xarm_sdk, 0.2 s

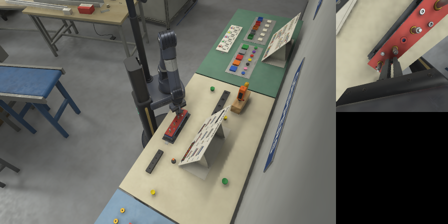R 26 -247 86, 0 2 -100, -99 -13 0, 10. Base. Camera -300 -1101 1356, 17 57 -81, 92 -39 -9
arm.set_servo_cartesian([25.7, -246.8, 86.4, 180.0, 1.2, -82.7])
arm.set_gripper_position(75)
base.move(0.0, 0.0, 0.0)

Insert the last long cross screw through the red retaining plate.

arm.set_servo_cartesian([25.7, -246.4, 81.2, 180.0, 1.2, -82.7])
arm.set_gripper_position(0)
base.move(0.0, 0.1, 0.0)
